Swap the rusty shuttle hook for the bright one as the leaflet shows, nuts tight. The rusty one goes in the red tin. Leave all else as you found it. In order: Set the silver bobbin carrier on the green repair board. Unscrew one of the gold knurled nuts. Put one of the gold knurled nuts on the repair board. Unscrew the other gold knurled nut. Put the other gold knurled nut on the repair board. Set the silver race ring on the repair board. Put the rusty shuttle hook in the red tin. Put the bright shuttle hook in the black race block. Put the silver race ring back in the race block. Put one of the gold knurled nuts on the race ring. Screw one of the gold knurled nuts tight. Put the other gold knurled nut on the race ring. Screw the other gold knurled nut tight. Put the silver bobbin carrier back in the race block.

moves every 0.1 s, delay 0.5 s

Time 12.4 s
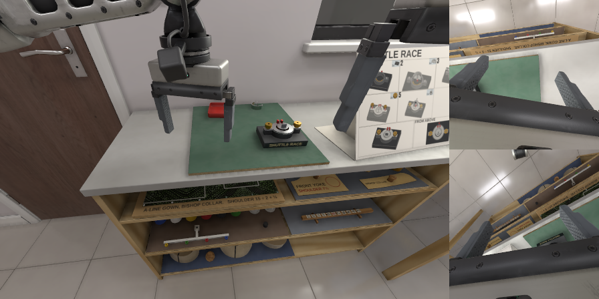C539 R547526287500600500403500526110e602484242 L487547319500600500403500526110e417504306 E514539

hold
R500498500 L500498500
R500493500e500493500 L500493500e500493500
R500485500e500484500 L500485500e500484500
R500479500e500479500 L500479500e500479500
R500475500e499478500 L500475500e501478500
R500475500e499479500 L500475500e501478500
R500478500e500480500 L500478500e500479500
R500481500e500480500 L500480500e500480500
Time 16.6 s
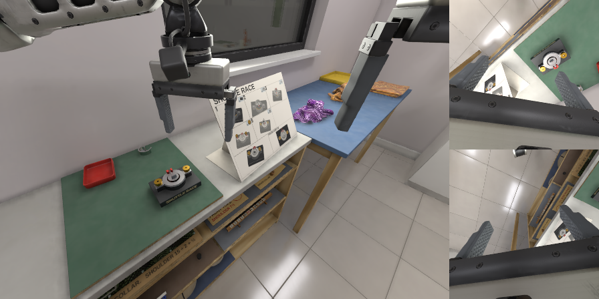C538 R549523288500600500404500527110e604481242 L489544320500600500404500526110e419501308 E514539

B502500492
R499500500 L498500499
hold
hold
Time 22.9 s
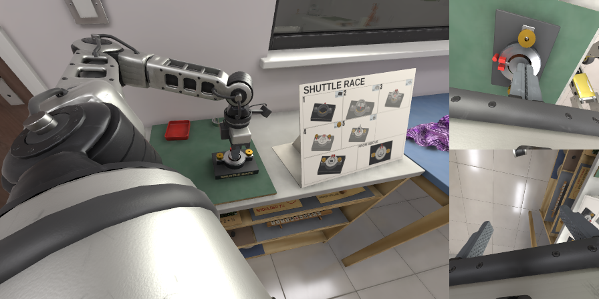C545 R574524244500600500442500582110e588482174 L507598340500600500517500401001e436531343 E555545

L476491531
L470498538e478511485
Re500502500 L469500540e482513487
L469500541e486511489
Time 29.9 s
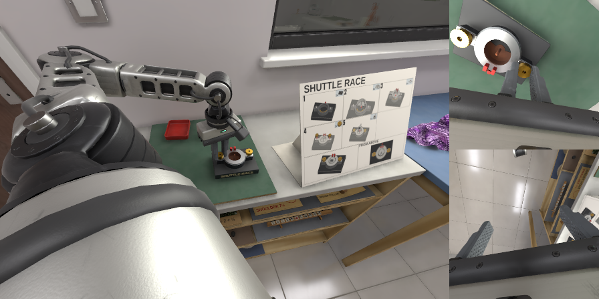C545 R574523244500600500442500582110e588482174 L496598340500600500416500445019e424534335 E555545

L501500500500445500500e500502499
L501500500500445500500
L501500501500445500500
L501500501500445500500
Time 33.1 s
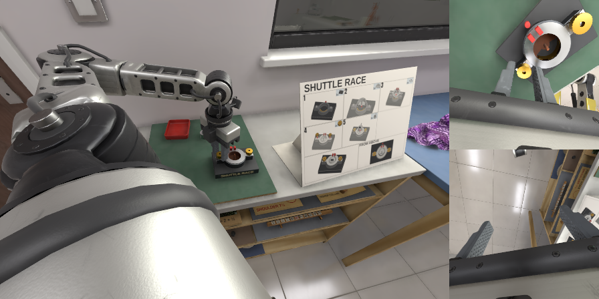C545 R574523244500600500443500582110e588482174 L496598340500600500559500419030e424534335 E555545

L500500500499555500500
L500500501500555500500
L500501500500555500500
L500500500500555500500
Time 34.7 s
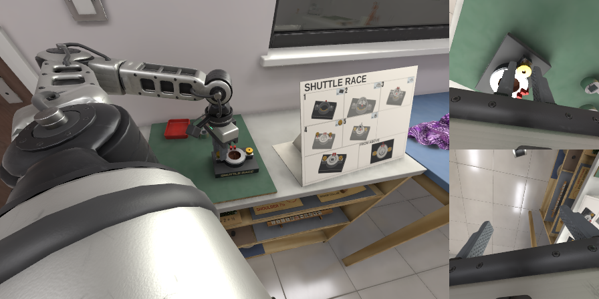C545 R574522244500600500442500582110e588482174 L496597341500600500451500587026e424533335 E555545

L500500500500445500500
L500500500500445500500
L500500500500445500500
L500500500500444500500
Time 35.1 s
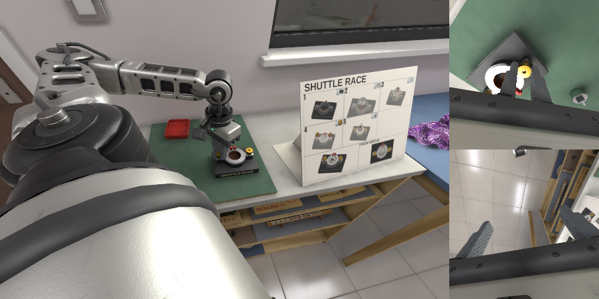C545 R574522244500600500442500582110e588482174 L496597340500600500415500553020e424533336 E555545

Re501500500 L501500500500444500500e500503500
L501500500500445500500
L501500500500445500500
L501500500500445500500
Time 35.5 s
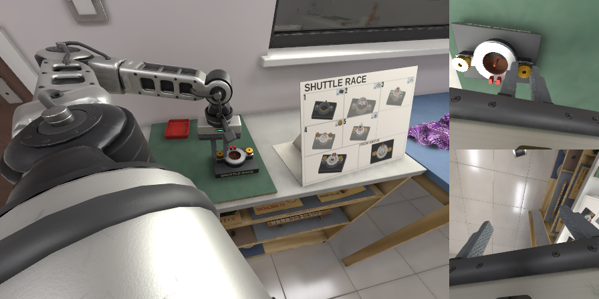C545 R574522244500600500442500582110e588482174 L496597340500600500401500484020e424533336 E555545

L501500500500445500500
L501500500501445500500
L501500500501445500500
L501500500500445500500
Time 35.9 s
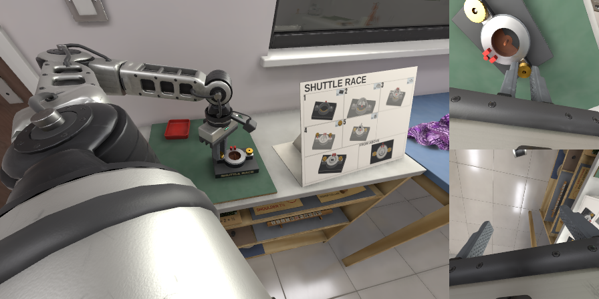C545 R574523244500600500442500582110e588482174 L496597340500600500446500416020e424534335 E555545

L501500501500445500500
Re501500500 L501500501500445500500e500503500
L501500501501445500500
L501500501501444500500
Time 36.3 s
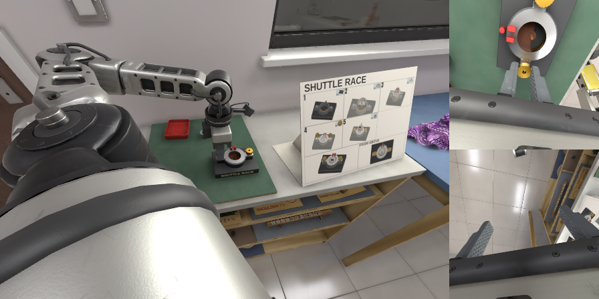C545 R574523244500600500442500582110e588482174 L496597340500600500526500403020e424533336 E555545

L501500501501444500500
L500500501500445500500
L500500501500445500500
L500501501500445500500
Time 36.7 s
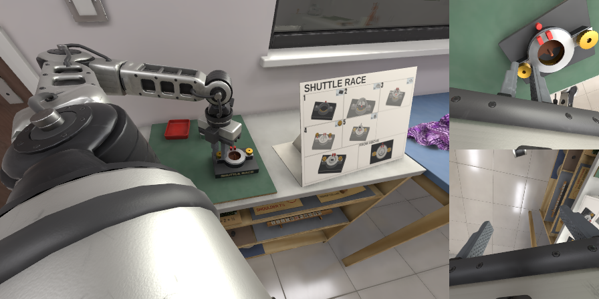C545 R574523244500600500442500582110e588482174 L496597340500600499589500454020e424534336 E555545

L500501501501445500500
Re501500500 L500501501501448500500e500503500
Re498497499 L500501501500468500500
L500501500500489500500
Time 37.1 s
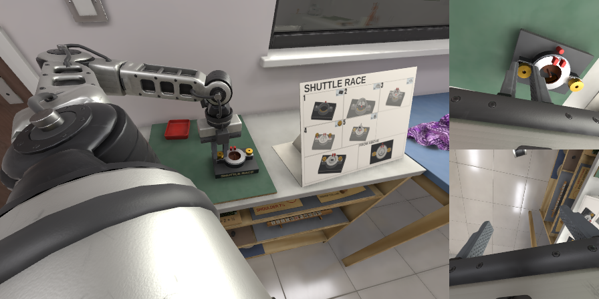C545 R574523244500600500442500582110e588482174 L496597340500600499594500535020e424534336 E555545

L500501500500498500500
hold
L500501500500504500510
L500501500500523500500
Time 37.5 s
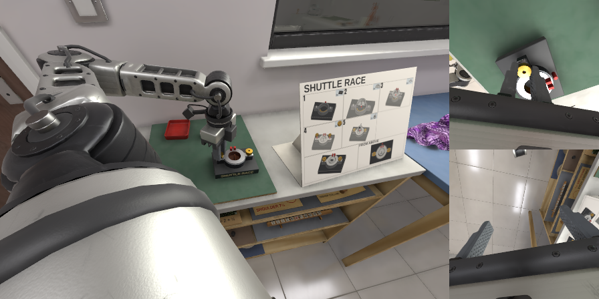C545 R574523244500600500443500582110e588482174 L496598340500600500541500591020e424534335 E555545

L500500501500544500500
L500500500500554500500
L500500500500555500500
L500500500500555500500
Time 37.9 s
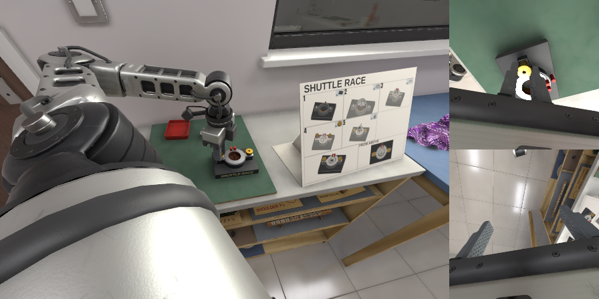C545 R574523244500600500442500582110e588482174 L496598340500600500541500591028e424534335 E555545

L500500500500555500500
L500500500500555500500
L500500500500555500500e500502499
L500500500500555500500
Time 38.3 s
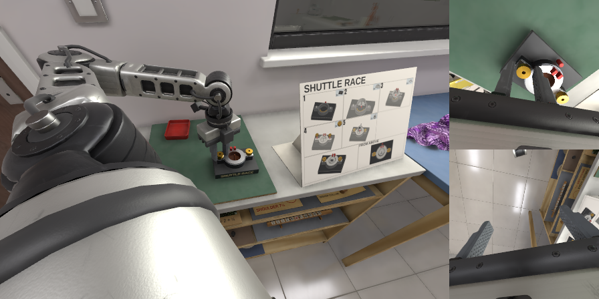C545 R574523244500600500442500582110e588482174 L496598340500600500587500550030e424534335 E555545

L500500500500555500500
L500500500500555500500
L500500500500555500500
L500500500500555500500
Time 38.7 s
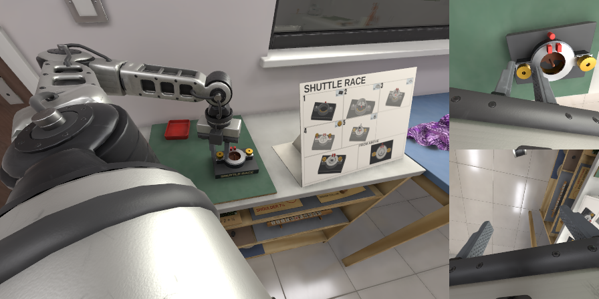C545 R574523244500600500442500582110e588482174 L496598341500600500595500469030e424534336 E555545

L500500500500555500500
L500500500500555500500
Re501500500 L500500500500555500500e500503500
L500500500500555500500
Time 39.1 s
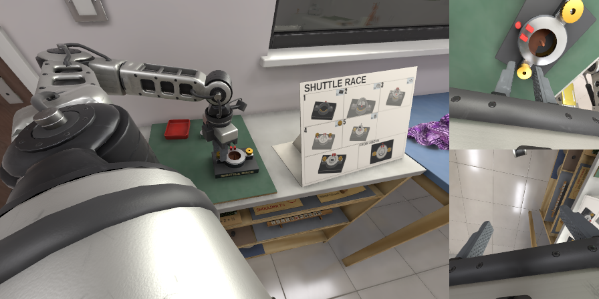C545 R574523244500600500442500582110e588482174 L496597341500600500532500405030e424533336 E555545

L500499500500555500500
L500500499499555501500
L500500500500555500500
L500500500500555500500
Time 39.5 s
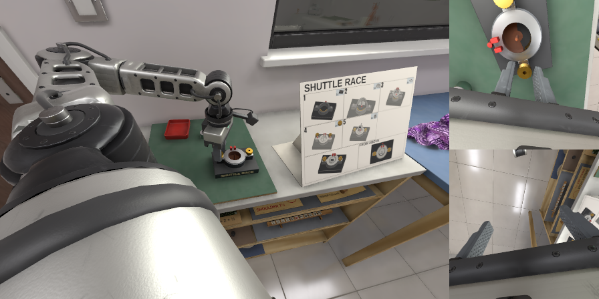C545 R574523244500600500442500582110e588482174 L496598340500600500461500408030e424533336 E555545

L500500500500555500500
L500500500500555500500
L500500500500555500500
Re501500500 L500500500500555500500e500503500
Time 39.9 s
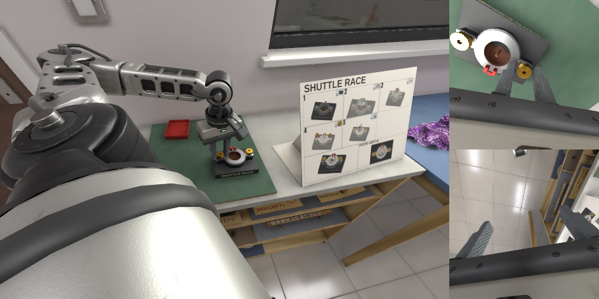C545 R574523244500600500442500582110e588482174 L496598340500600500405500467030e424534336 E555545

L500500500500551501496
L500500501500532500500
L500501500500509500474
L500500500500480500500
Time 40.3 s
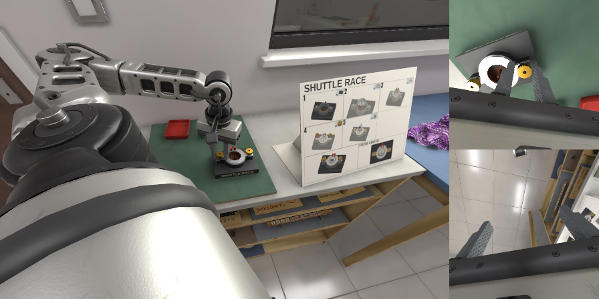C545 R574523244500600500442500582110e588482174 L496598340500600500418500557030e424533335 E555545

L500500500500456500500
L500500500500446500500
L500500500500445500500
L500500500500445500500
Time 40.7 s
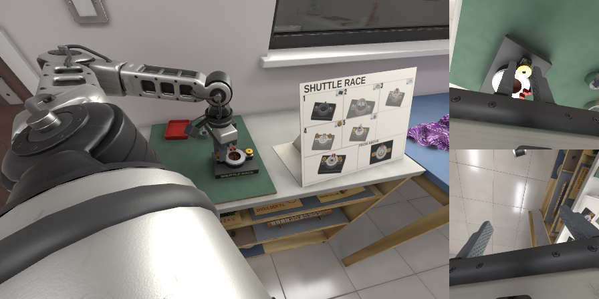C545 R574523244500600500442500582110e588482174 L496598340500600500454500589021e424534335 E555545

L500500500500445500500
L500500500500445500500e500502499
L500500500500444500500
L501500500500444500500
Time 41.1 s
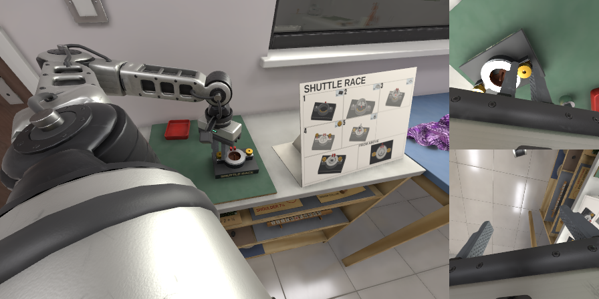C545 R574523244500600500442500582110e588482174 L496598341500600500406500535020e424534335 E555545

L501500500500445500500
L501500500500445500500
L501500500500445500500
L501500500500445500500
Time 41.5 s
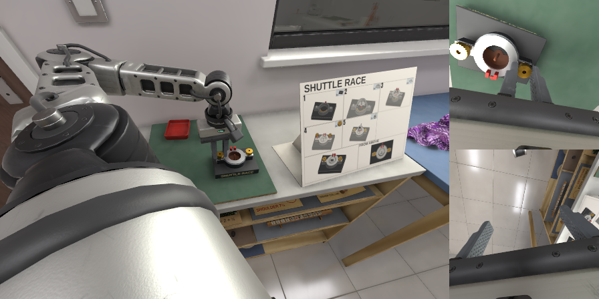C545 R574523244500600500443500582110e588482174 L496598341500600500411500454020e424534335 E555545

Re501500500 L501500500500445500500e501503500
L501500500500445500500
L501500500500445500500
L501500501500445500500
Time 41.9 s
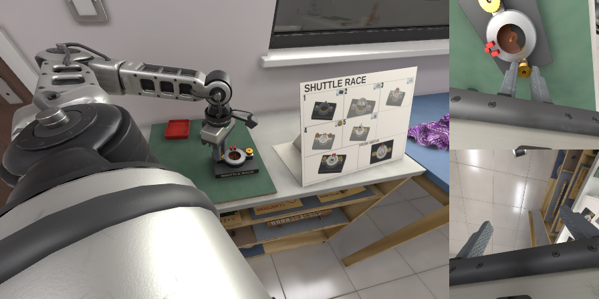C545 R574523244500600500442500582110e588482174 L496597340500600500465500406020e424533335 E555545

L501500501500445500500
L501500501501444500500
L501500501501444500500
L501500501500445500500
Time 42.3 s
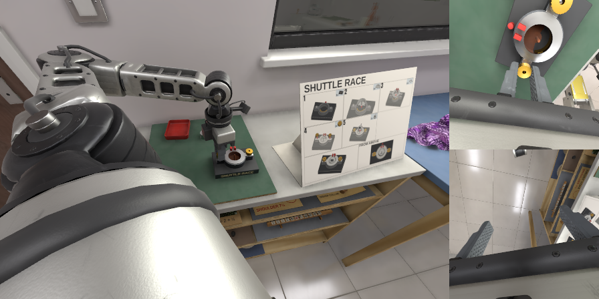C545 R574523244500600500442500582110e588482174 L496598340500600500546500411020e424534335 E555545

Re501500500 L501501501500445500500e500503500
L500501501500445500500
L500501501500445500500
L500501501500445501500
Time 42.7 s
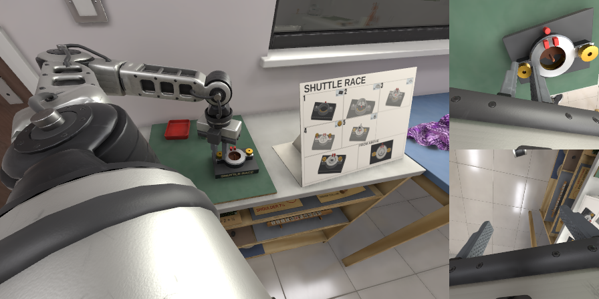C545 R574523244500600500442500582110e588482174 L496598340500600500597500474020e424534335 E555545

L500501501500448501500
L500501501500467500500
hold
hold
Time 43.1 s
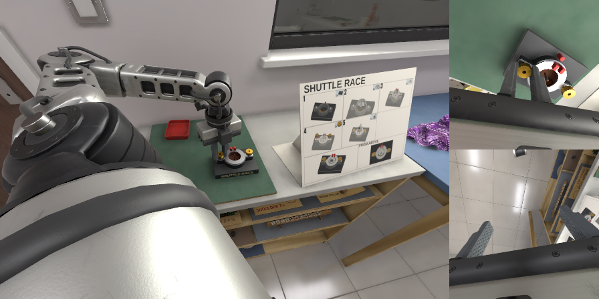C545 R574523244500600500442500582110e589483174 L496598340500600500584500554020e424535335 E555545

hold
L500501501500523500510
L500501501500546500500
L500501500500555500500
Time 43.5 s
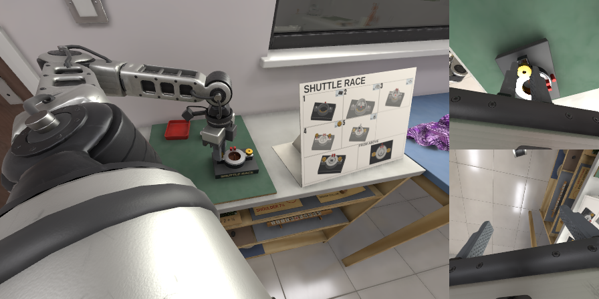C545 R574523244500600500442500582110e589483174 L496598340500600500539500592020e424534336 E555545

L500500499500556500500e500502499
Re497497499 L500499499500555500500
L500499500500555500500
L500500500500555500500
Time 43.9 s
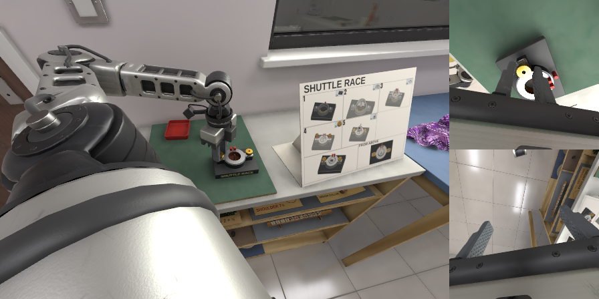C545 R574523244500600500442500582110e589483174 L496598341500600500559500581030e424534336 E555545

L500501500500555500500
L500500500500555500500e499502498
L500500500500555500500
L500500500500555500500
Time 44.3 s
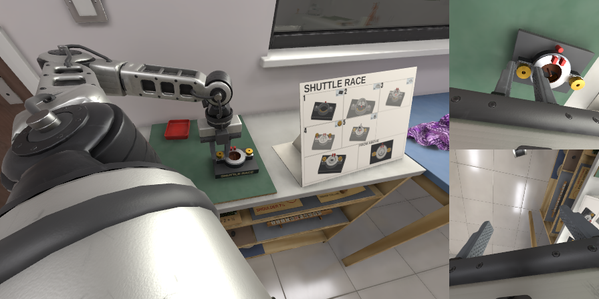C545 R574523244500600500443500582110e588482174 L496598340500600500600500500030e424534336 E555545

L500500500500555500500
L500500500500555500500
L500500500500555500500
L500500500499555500500
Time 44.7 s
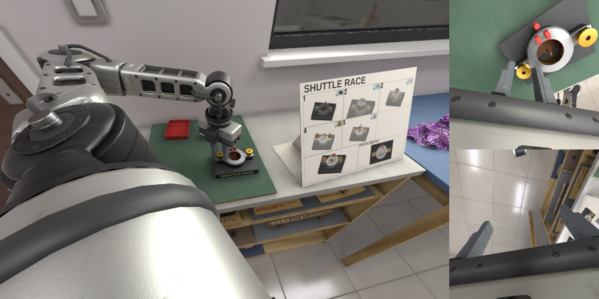C545 R574523244500600500443500582110e588482174 L496598340500600500568500426030e424534336 E555545

Re501500500 L500500500499555500500e500503499
L500500500500555500500
L500500501500555500500
L500501500500555500500
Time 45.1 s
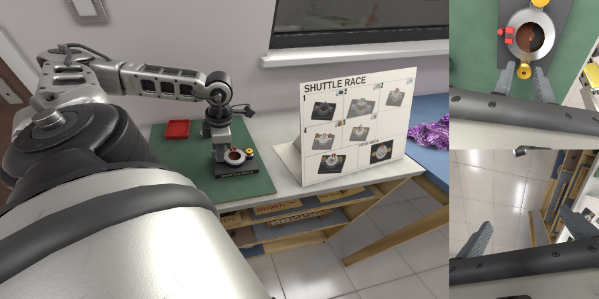C545 R574523244500600500442500582110e588482174 L496598340500600500501500400030e424534336 E555545

L500500500500555500500
L500499500500555500500
L500500500500555500500
L500500500500555500500
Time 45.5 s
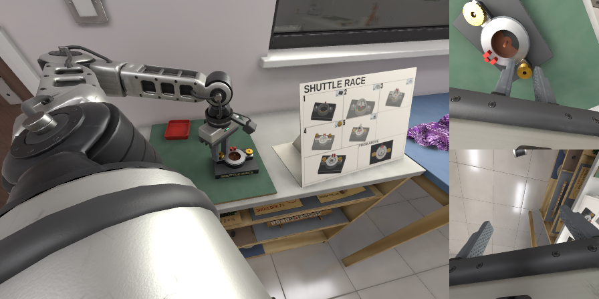C545 R574523244500600500442500582110e588482174 L496598340500600500427500432030e424534335 E555545

L500500500500555500500
L500500500500555500500e500502499
L500500500500551501495
L500500500500533501500
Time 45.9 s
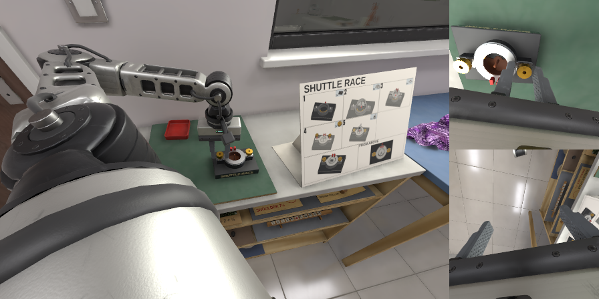C545 R574523244500600500442500582110e588482174 L496598340500600500402500518030e424534336 E555545

L500500500500509500475
L500500500500479500500
L500500500500456500500
L500500500500446500500
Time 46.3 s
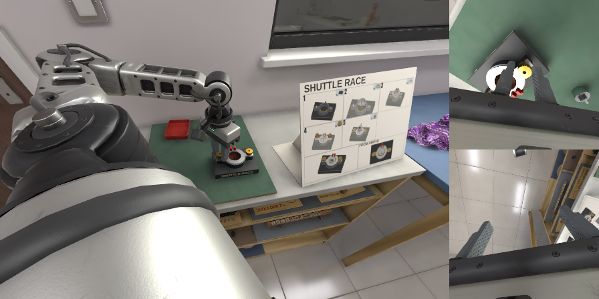C545 R574523244500600500443500582110e588482174 L496598340500600500445500584025e424534336 E555545

L500500500500445500500
L500500500500445500500
Re501500500 L500500500500445500500e499503499
L500500500500445500500
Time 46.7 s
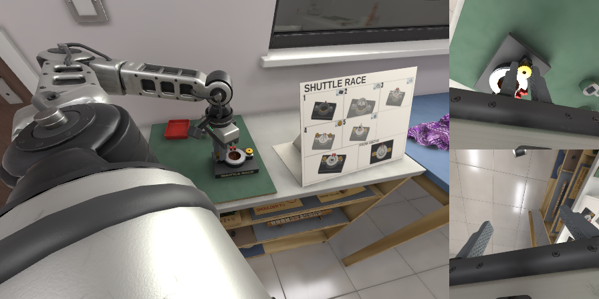C545 R574523244500600500442500582110e588482174 L496598340500600500428500569020e425533336 E555545

L500500500500445500500
L501500500501445500500
L501500500501444500500
L501500500500445500500
